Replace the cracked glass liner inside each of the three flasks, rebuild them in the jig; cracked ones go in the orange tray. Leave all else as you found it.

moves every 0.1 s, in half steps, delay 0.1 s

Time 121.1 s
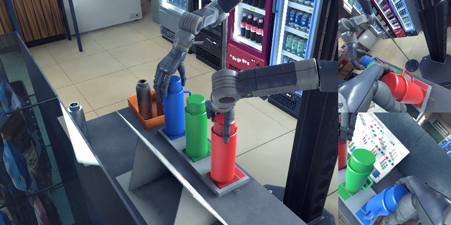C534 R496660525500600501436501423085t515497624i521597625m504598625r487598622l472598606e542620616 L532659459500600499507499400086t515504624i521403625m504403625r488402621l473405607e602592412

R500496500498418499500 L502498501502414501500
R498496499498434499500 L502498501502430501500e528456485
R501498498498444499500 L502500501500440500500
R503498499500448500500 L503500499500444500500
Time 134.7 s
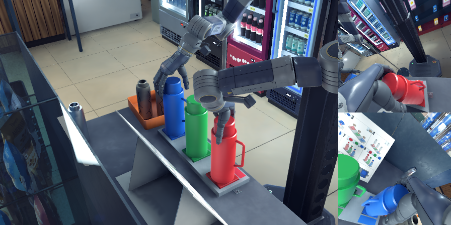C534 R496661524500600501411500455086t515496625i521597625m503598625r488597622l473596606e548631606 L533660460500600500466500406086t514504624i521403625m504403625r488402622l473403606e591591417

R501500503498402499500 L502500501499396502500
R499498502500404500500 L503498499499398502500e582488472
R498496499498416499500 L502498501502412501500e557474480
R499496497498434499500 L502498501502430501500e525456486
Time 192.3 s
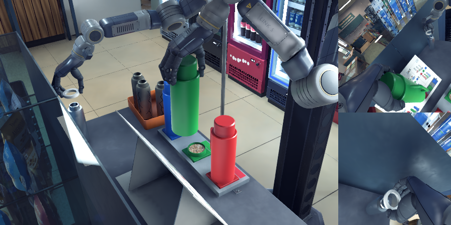C534 R403659523500600500403500476050t514514624i522580625m504579625r488573622l472589609e497608569 L504607449500600500598500521069t515496625i521412625m505412625r487417622l472416609e581607427

R504534501
R504520501t502520497l500499500
R504514501
R504508501
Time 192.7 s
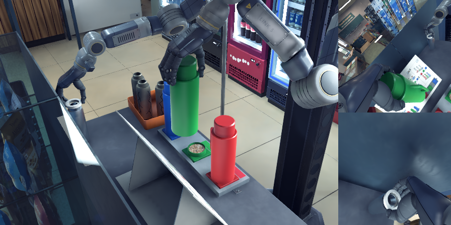C534 R403669523500600500403500476050t514514624i522580625m504579625r488573622l473587609e498610566 L504607449500600501598500521069t515496625i521412625m505412625r487417622l472416609e581607427

Rt503520497i499489499l500499500
hold
hold
Lt502476499m501508499
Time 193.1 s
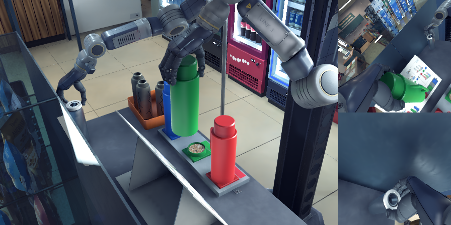C534 R402670523500600500403499476050t515514624i521580626m504579625r488573622l473585609e498610566 L504607449500600501598500521069t515496625i521412625m505412625r487417622l472416609e581607427

Ri499488498l500499500 L504498501
R506496502
R506496502501500498500
hold
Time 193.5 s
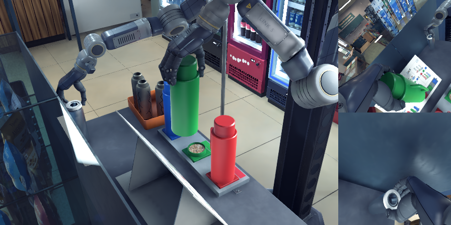C534 R403670523500600499403499476049t516514624i521580625m504578625r488573622l473584609e498611566 L504607449500600501598500521069t516496625i521412625m505412625r487417622l472416609e581607427

R504496498
Rt500520497l500499500
hold
R504506501
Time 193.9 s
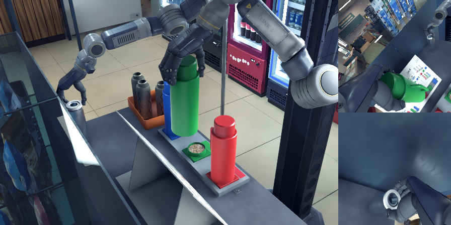C534 R403670523501600500403501476050t516514624i521580625m504578625r488573622l473583609e498610566 L504607449500600501598500521069t516496625i521412625m505412625r487417622l472416609e581607427

R504514501t501515498i499491499m501494499
R504512501t500505500i500497500m500498500
R506502499t500499500i500501500m500501500r500501500l500501500
Rt500498500i500502500m500502500r500503500l500503500 Lt500476498
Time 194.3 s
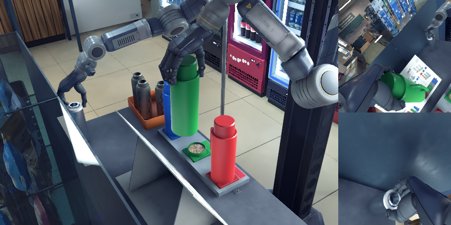C534 R403672523500600500403500476051t515513625i521580625m504579625r488573622l473583609e498610565 L504607449500600501598500521069t516496625i521412625m505412625r487417622l472416609e581607427

R504500501t500497500i500503500m500503500r500504500l500504500
R504510501t500496500i500504500m500504500r500505500
R504520501t500505500i500496500m500496500r500495500l500499500
R506524499r500494500l500495500
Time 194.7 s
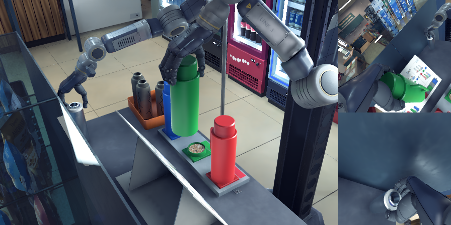C534 R403674523501600500403501476058t515510625i521584625m504583625r488578622l472587609e498610564 L504607449500600501598500521069t515496625i521412625m505412625r487417622l472416609e581607427

R504522501t500506500i500495500l500495500
R506514502i500499500m500499500r500503500l500493500
Rt500512499i500495500m500498500
R506502502500498500500t501520497i499491499m500496499
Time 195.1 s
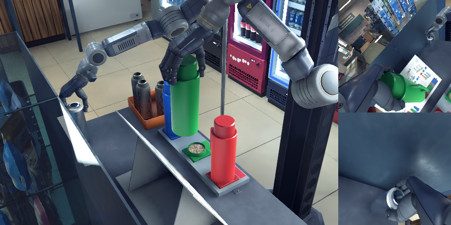C534 R403678523500600500403500476053t515512625i521581625m504580625r488573622l472580609e498611562 L504607449500600501598500521069t515496625i521412625m505412625r487417622l472416609e581607427

Rt501522497i499489499m501494499
Rt501521496i499488498m501493498r500499500l500498500
R504500501m501492498
R504486501500496500500
R507466500500490500500
